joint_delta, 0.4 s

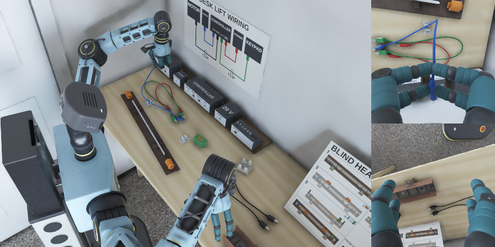R joints -10 115 42 111 126 -106 -52, 355 -315 199, 0 0 -100, -1 100 0, 112, tips 19 -66 131, 19 66 131, -19 66 131, -19 -66 131. L joints 144 62 -125 80 -73 114 114, 438 441 185, -9 8 -99, -19 98 9, 0, tips 19 5 107, 19 -5 109, -19 -11 108, -19 10 106. Torso joints 461. Base. Camera 87 -782 1142, 25 65 -72, 93 -36 0

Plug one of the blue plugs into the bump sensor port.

R500501500500500500500500i500500500m500500500r500500500 L424574468557435394484500t500491492i500516483m500515486r500487489
